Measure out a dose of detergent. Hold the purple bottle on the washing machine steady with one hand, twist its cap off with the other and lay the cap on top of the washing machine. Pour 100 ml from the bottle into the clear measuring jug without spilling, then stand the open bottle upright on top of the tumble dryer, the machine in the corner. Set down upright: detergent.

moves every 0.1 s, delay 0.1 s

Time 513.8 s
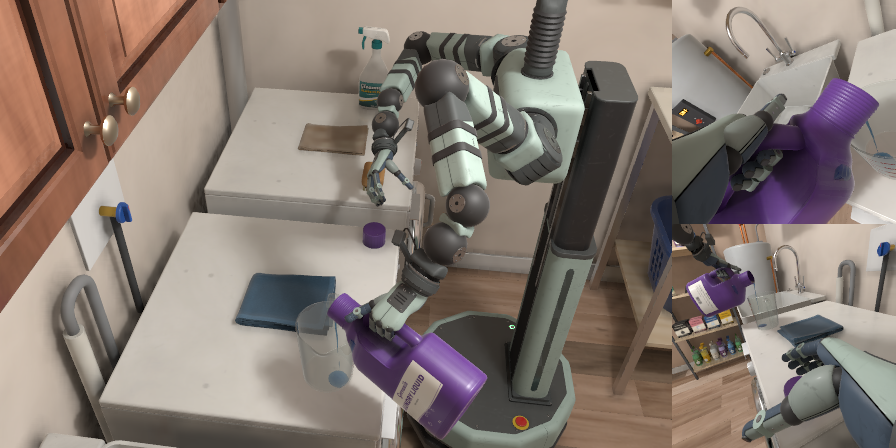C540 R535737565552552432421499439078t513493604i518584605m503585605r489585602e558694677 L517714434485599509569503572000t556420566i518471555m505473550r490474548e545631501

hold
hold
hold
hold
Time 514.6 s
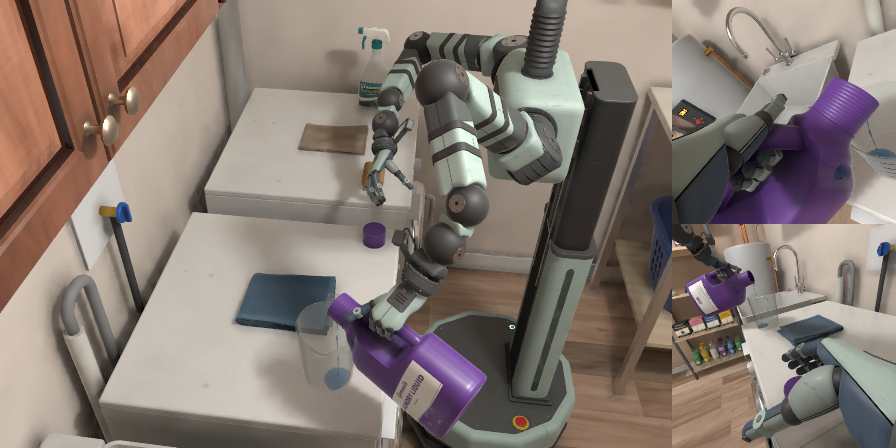C540 R535737565552552432421499439078t513493604i518584605m503585605r489585602e558694677 L517714434485598509569503572000t556420566i518471555m505473550r490474548e545631501

hold
hold
hold
hold
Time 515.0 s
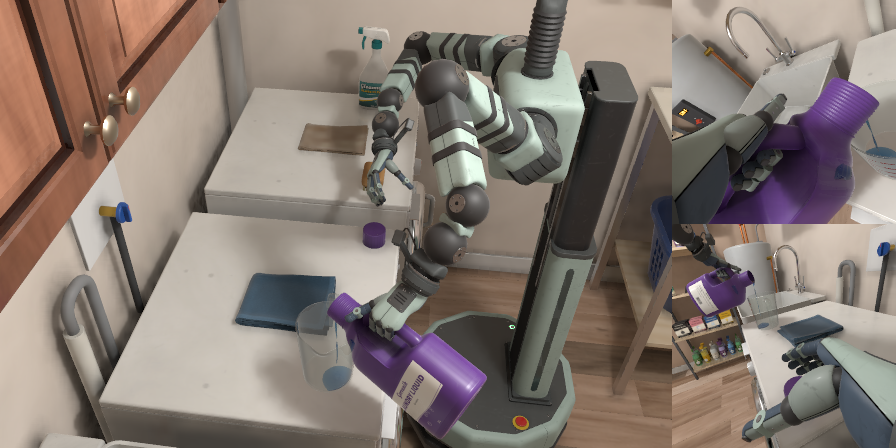C540 R535737565552552432421499439078t513493604i518584605m503585605r489585602e558694677 L517714434485598509569503572000t556420566i518471555m505473550r490474548e545631501

hold
hold
hold
hold
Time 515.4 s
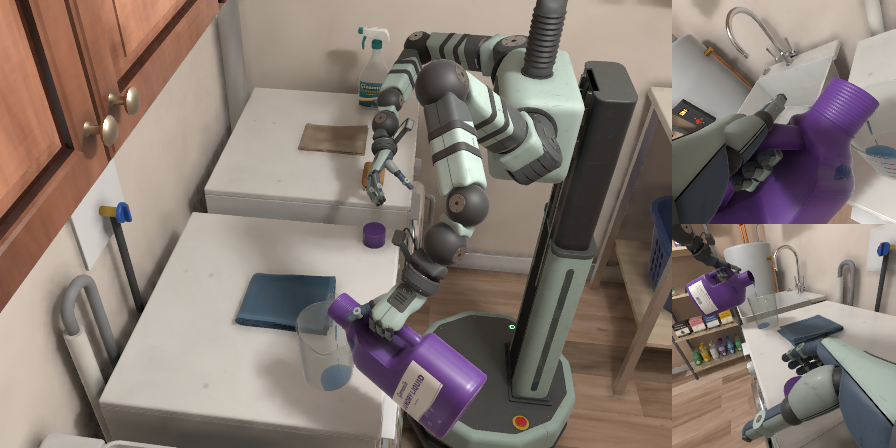C540 R535737565552552432421499439078t513493604i518584605m503585605r489585602e558694677 L517714434485598509569503572000t556420566i518471555m505473550r490474548e545631501

hold
hold
hold
hold
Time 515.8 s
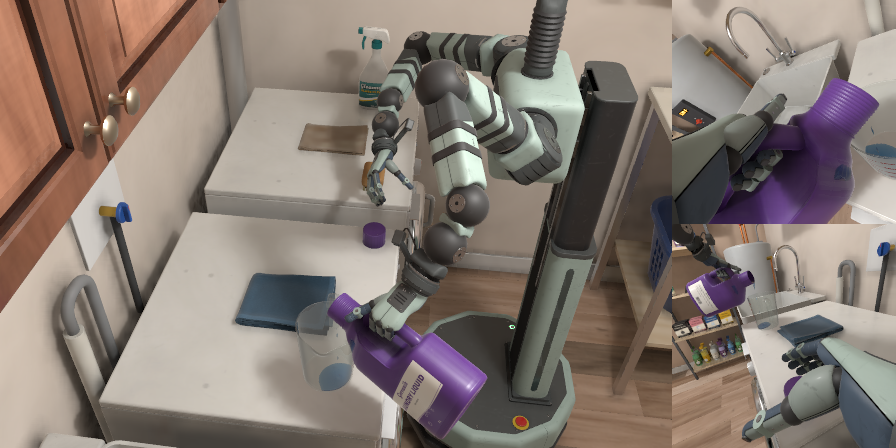C540 R535737565552552432421499439078t513493604i518584605m503585605r489585602e558694677 L517714434486599509569503572000t556420566i518471555m505473550r490474548e545631501

hold
hold
hold
hold
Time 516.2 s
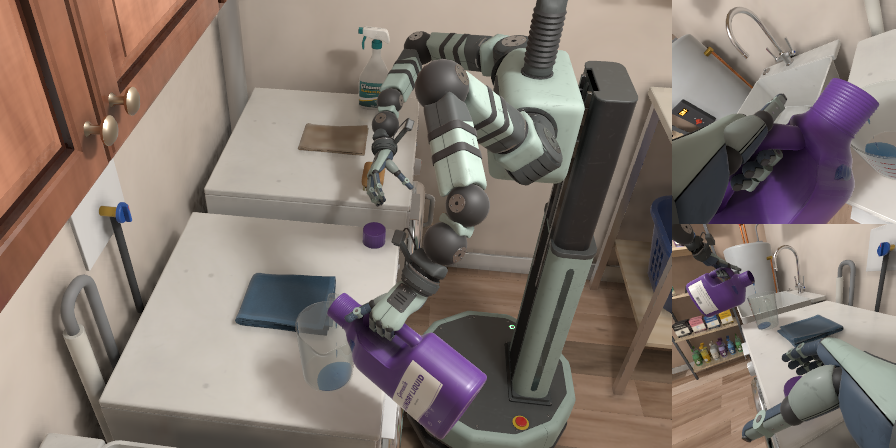C540 R535737565552552432421499439078t513493604i518584605m503585605r489585602e558694677 L517714434485599509569503572000t556420566i518471555m505473550r490474548e545631501

hold
hold
hold
hold
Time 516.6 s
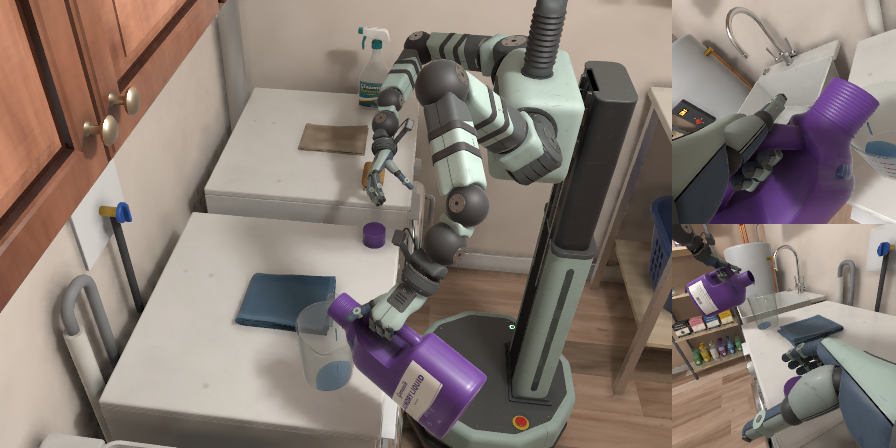C540 R535737565552552432421499439078t513493604i518584605m503585605r489585602e558694677 L517714434485599509569503572000t556420566i518471555m505473550r490474548e545631501

hold
hold
hold
hold
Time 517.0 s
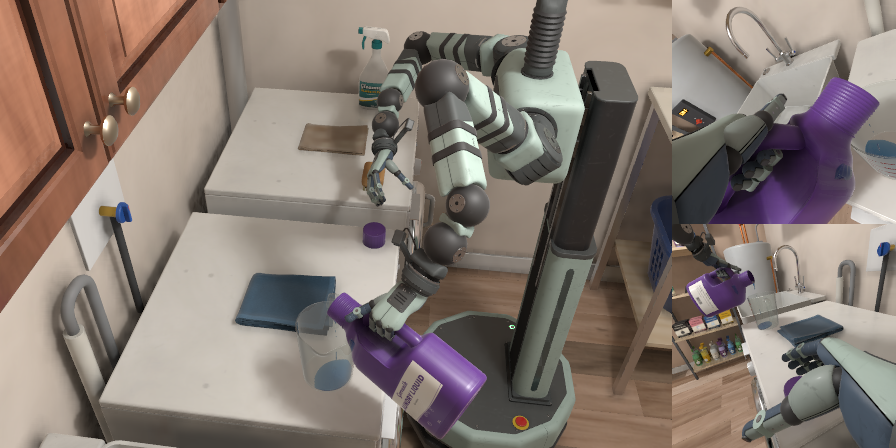C540 R535737565552552432421499439078t513493604i518584605m503585605r489585602e558694677 L517714434485598509569503572000t556420566i518471555m505473550r490474548e545631501

hold
L503492502498500498500
L504491501500500500500
L504491501501500501500e505502489
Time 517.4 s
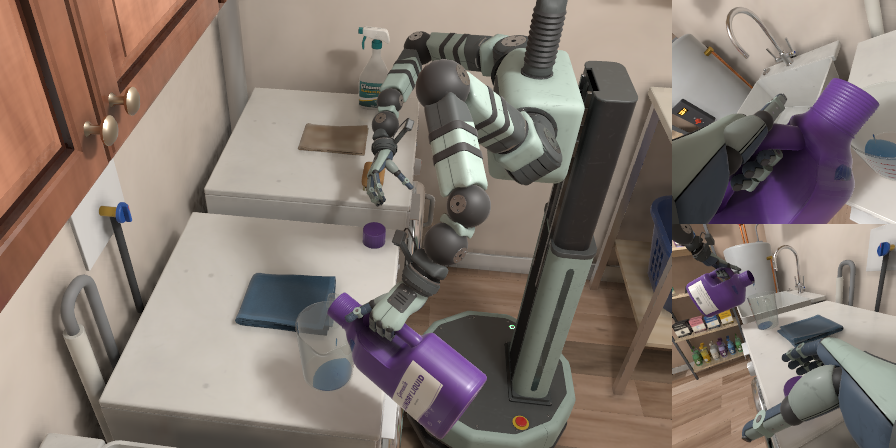C540 R535737565552551432421499439078t513493604i518584605m503585605r489585602e558694677 L517714434484598511569503572000t556420566i518471555m505473550r490474548e545630500

L505492500500500501500e504502491
Le500503495
hold
hold
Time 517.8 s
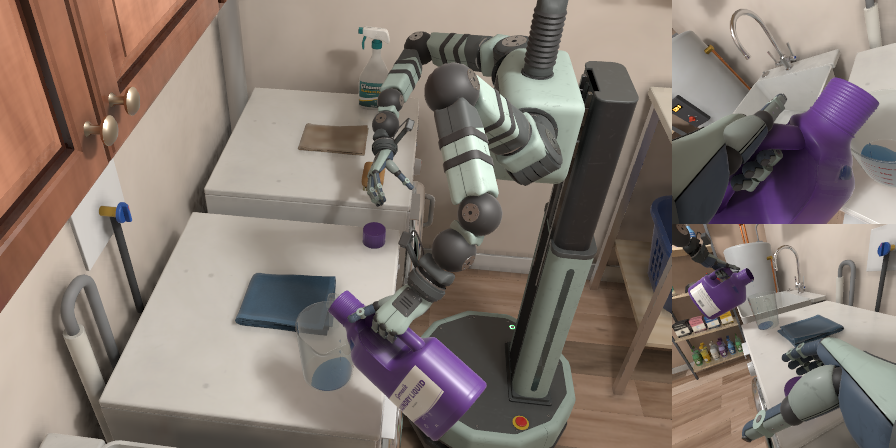C540 R535737565552552432421499439078t513493604i518584605m503585605r489585602e558694677 L517714433479597515569504572000t556420566i518471555m505473550r490474548e548630496

hold
hold
L503492501
hold
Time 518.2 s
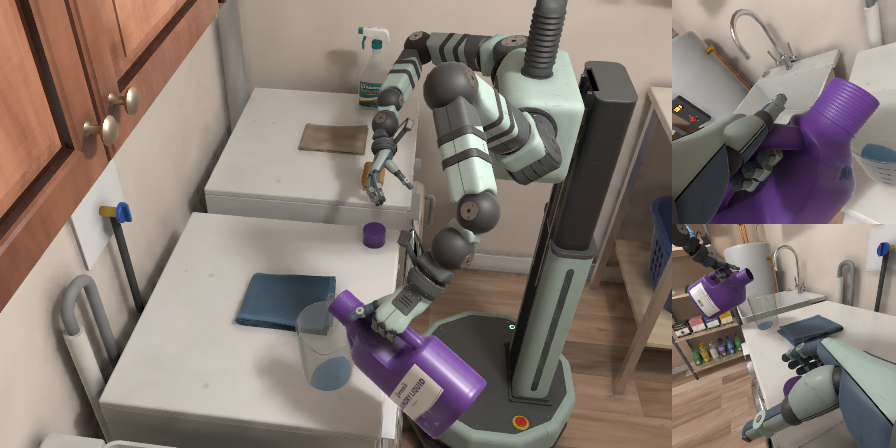C540 R535737565552552432421499439078t513493604i518584605m503585605r489585602e558694677 L517714434479597515569504572000t556420566i518471555m505473550r490474548e548630496

hold
hold
hold
hold
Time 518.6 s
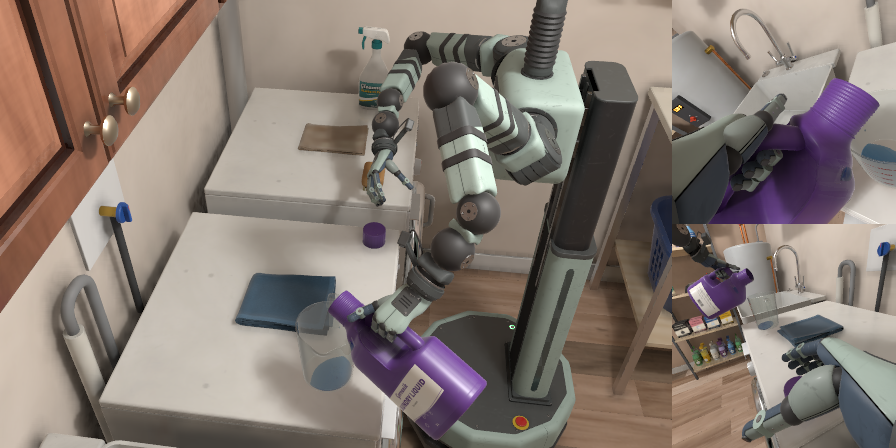C540 R535737565552552432421499439078t513493604i518584605m503585605r489585602e558694677 L517714434479597514569504572000t556420566i518471555m505473550r490474548e548630496

hold
hold
hold
hold
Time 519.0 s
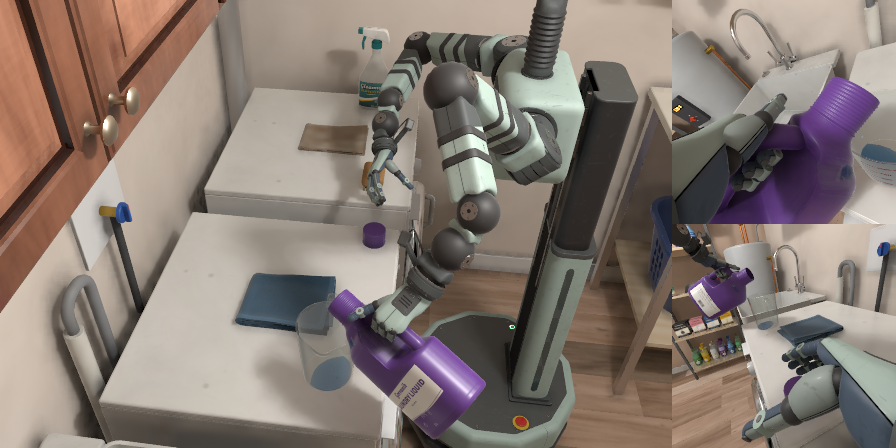C540 R535737565552552432421499439078t513493604i518584605m503585605r489585602e558694677 L517714434479597515569504572000t556420566i518471555m505473550r490474548e548630496

hold
hold
hold
hold
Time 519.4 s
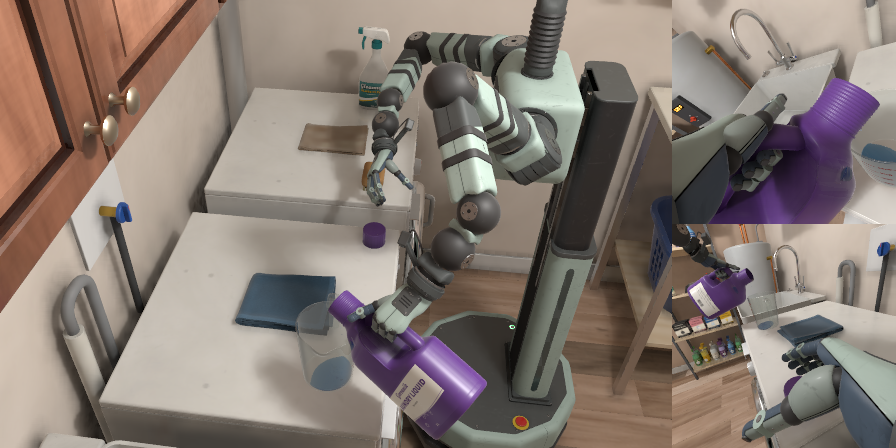C540 R535737565552552432421499439078t513493604i518584605m503585605r489585602e558694677 L517714434479597514569504572000t556420566i518471555m505473550r490474548e548630496

hold
hold
hold
hold
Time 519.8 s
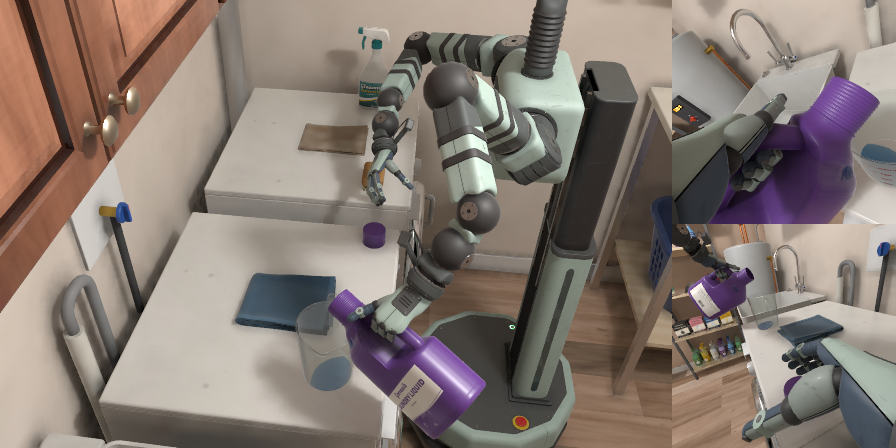C540 R535737565552552432421499439078t513493604i518584605m503585605r489585602e558694677 L517714434479597515569504572000t556420566i518471555m505473550r490474548e548630496

hold
hold
hold
hold
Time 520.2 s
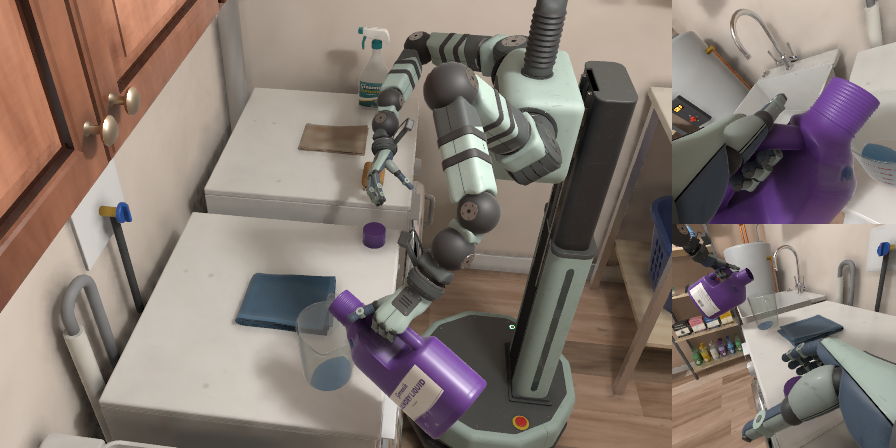C540 R535737565552552432421499439078t513493604i518584605m503585605r489585602e558694677 L517714434479597515569504572000t556420566i518471555m505473550r490474548e548630496

hold
hold
hold
hold
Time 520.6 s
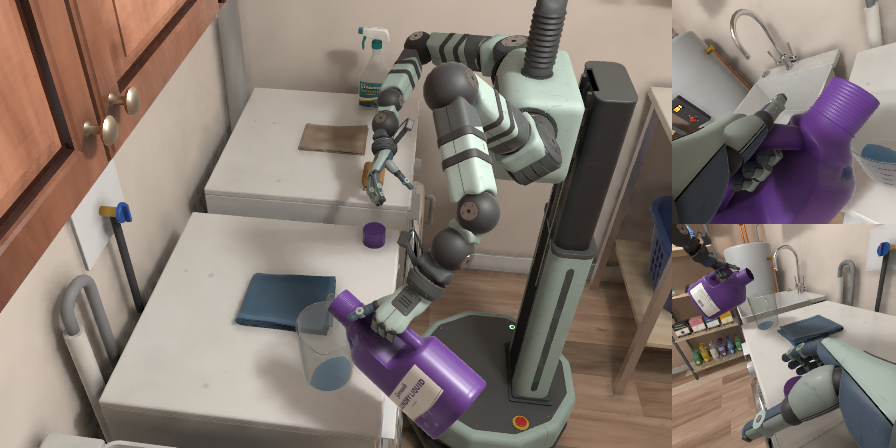C540 R535737565552552432421499439078t513493604i518584605m503585605r489585602e558694677 L517714434479597514569504572000t556420566i518471555m505473550r490474548e548630496

hold
hold
hold
hold
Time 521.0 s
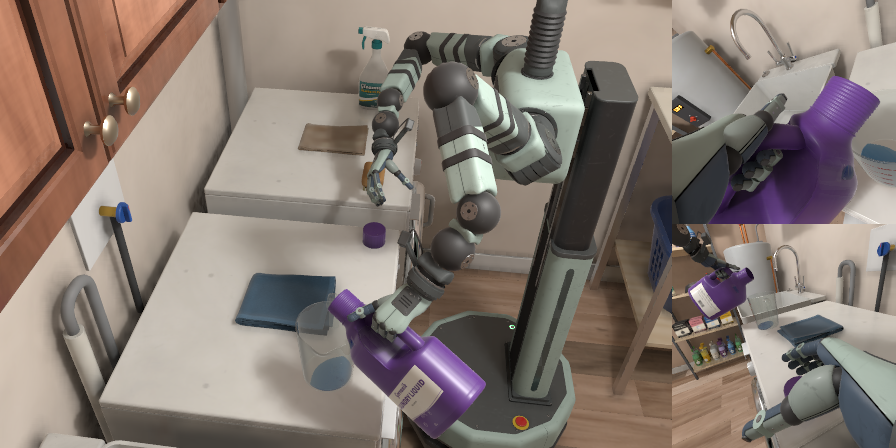C540 R535737565552552432421499439078t513493604i518584605m503585605r489585602e558694677 L517714434479597515569504572000t556420566i518471555m505473550r490474549e548630496

hold
hold
hold
hold
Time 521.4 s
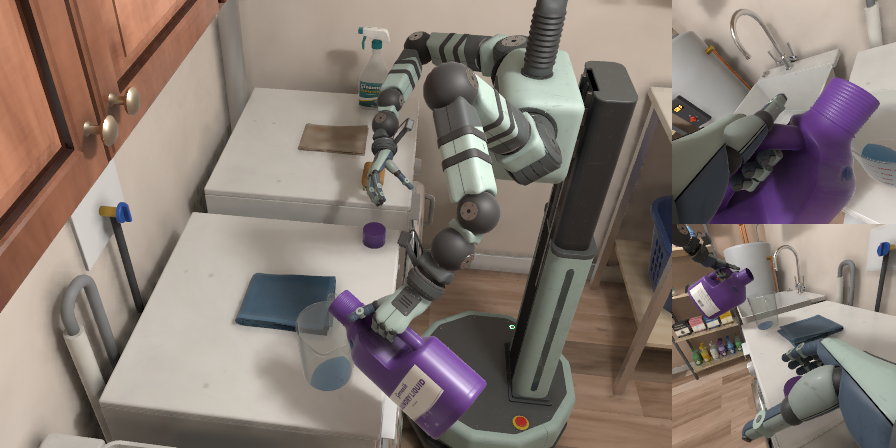C540 R535737565552552432421499439078t513493604i518584605m503585605r489585602e558694677 L517714434479597514569504572000t556420566i518471555m505473550r490474548e548630496

hold
hold
hold
hold
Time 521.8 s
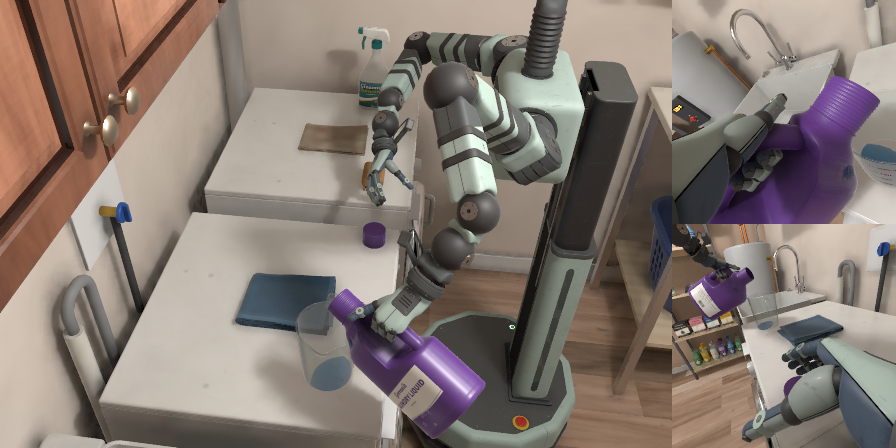C540 R535737565552552432421499439078t513493604i518584605m503585605r489585602e558694677 L517714434479597515569504572000t556420566i518471555m505473550r490474549e548630496

hold
hold
hold
hold
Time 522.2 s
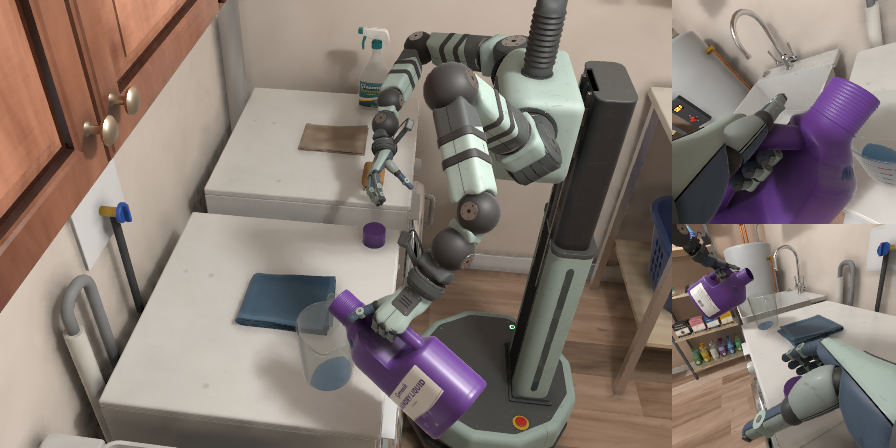C540 R535737565552552432421499439078t513493604i518584605m503585605r489585602e558694677 L517714434479597515569504572000t557420566i518471555m505473550r490474549e548630496

hold
hold
hold
hold
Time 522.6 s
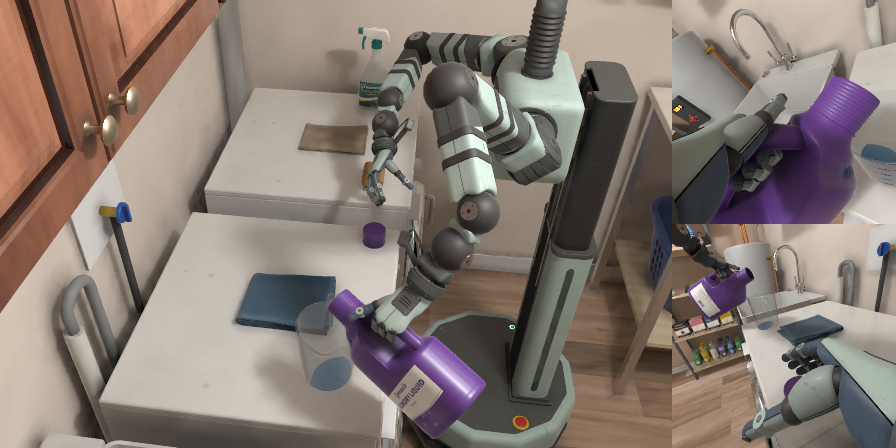C540 R535737565552552432421499439078t513493604i518584605m503585605r489585602e558694677 L517714434479597514569504572000t557420566i518471555m505473550r490474548e548630496

hold
hold
hold
hold
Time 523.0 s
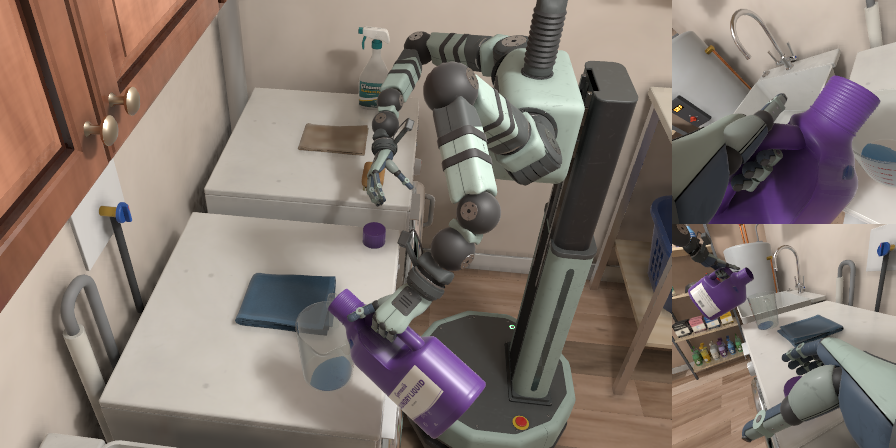C540 R535737565552552432421499439078t513493604i518584605m503585605r489585602e558694677 L517714434479597515569504572000t557420566i518471555m505473550r490474549e548630496

hold
hold
hold
hold
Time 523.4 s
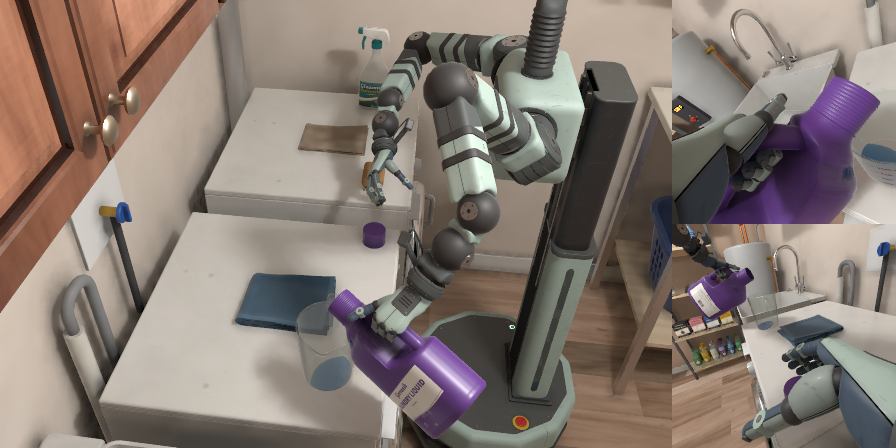C540 R535737565552552432421499439078t513493604i518584605m503585605r489585602e558694677 L517714434479597514569504572000t557420566i518471555m505473550r490474549e548630496

hold
hold
hold
hold
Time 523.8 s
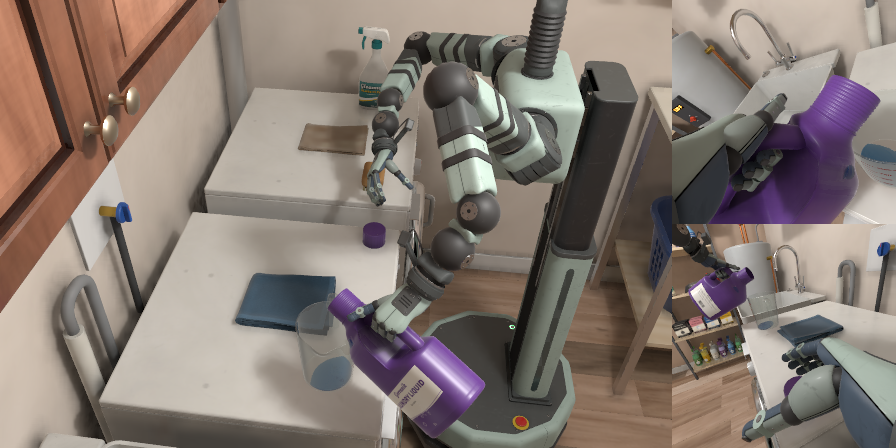C540 R535737565552552432421499439078t513493604i518584605m503585605r489585602e558694677 L517714434479597515569504572000t557420566i518471555m505473550r490474549e548630496

hold
hold
hold
hold
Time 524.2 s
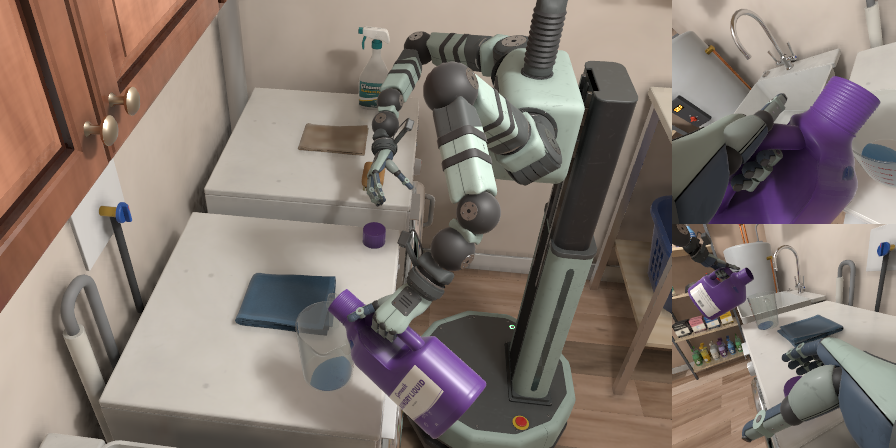C540 R535737565552552432421499439078t513493604i518584605m503585605r489585602e558694677 L517714434479597514569504572000t557420566i518471555m505473550r490474549e548630496

hold
hold
hold
hold
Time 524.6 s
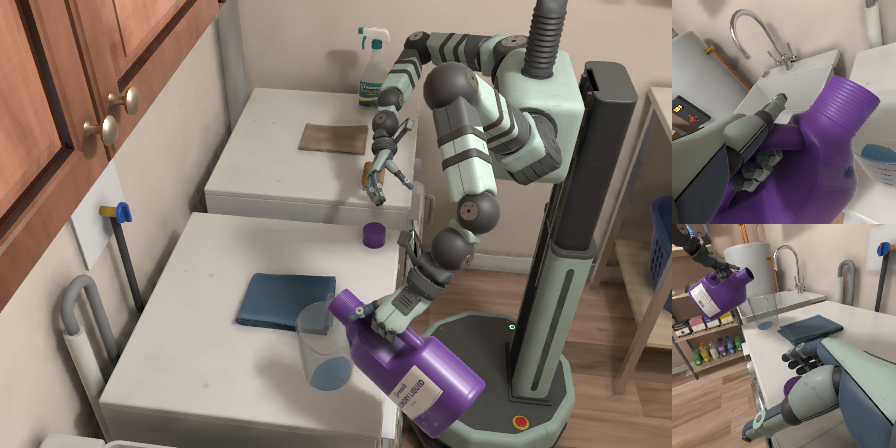C540 R535737565552552432421499439078t513493604i518584605m503585605r489585602e558694677 L517714434479597514569504572000t557420566i518471555m505473550r490474549e548630496

hold
hold
hold
hold
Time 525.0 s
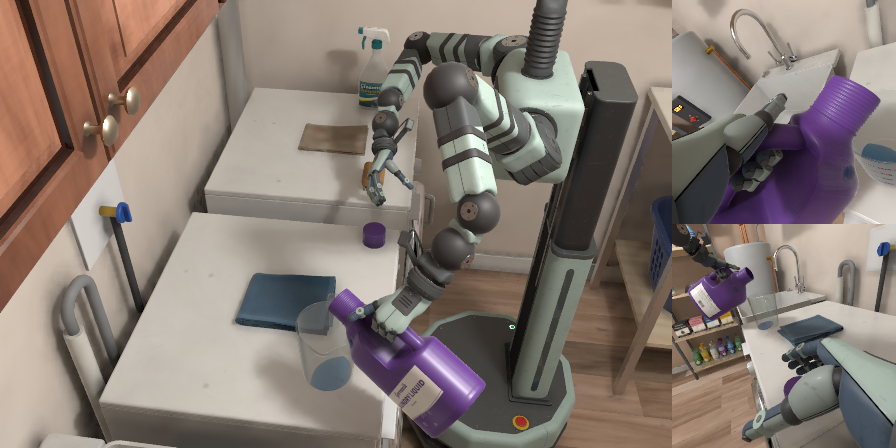C540 R535737565552552432421499439078t513493604i518584605m503585605r489585602e558694677 L517714434479597515569504572000t557420566i518471555m505473550r490474549e548630496

hold
hold
hold
hold
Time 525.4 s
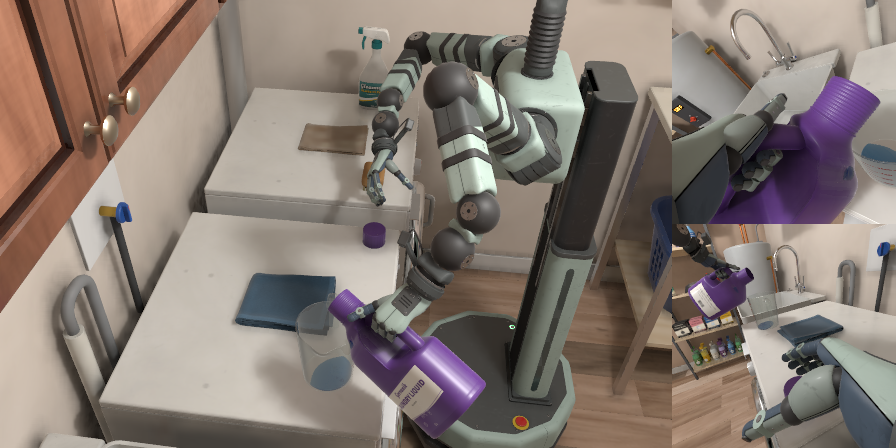C540 R535737565552552432421499439078t513493604i518584605m503585605r489585602e558694677 L517714434479597514569504572000t557420566i518471555m505473550r490474549e548630496

hold
hold
hold
hold
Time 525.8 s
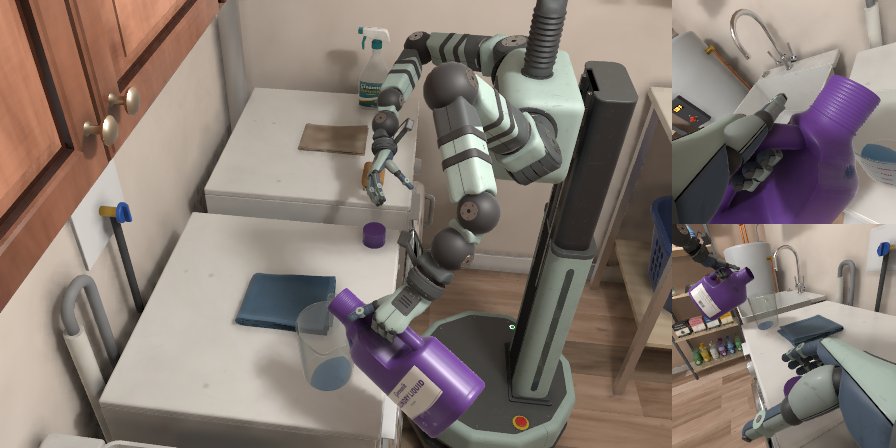C540 R535737565552552432421499439078t513493604i518584605m503585605r489585602e558694677 L517714434479597515569504572000t557420566i518471555m505473550r490474549e548630496

hold
hold
hold
hold
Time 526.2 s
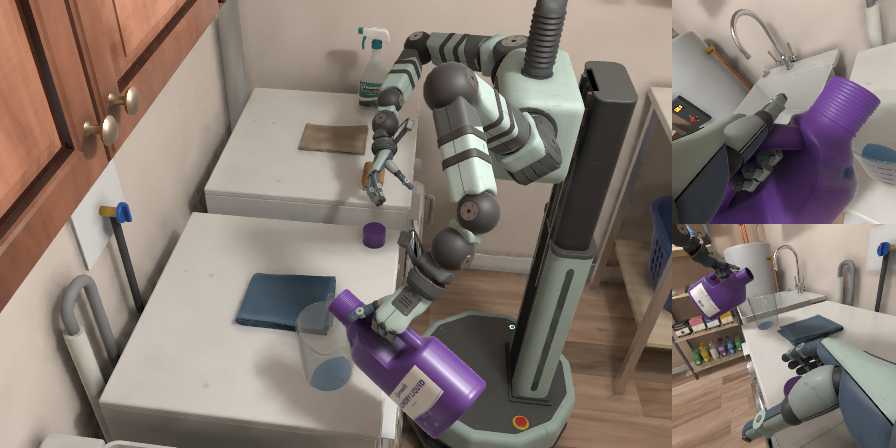C540 R535737565552552432421499439078t513493604i518584605m503585605r489585602e558694677 L517714434479597514569504572000t557420566i518471555m505473550r490474549e548630496

hold
hold
hold
hold
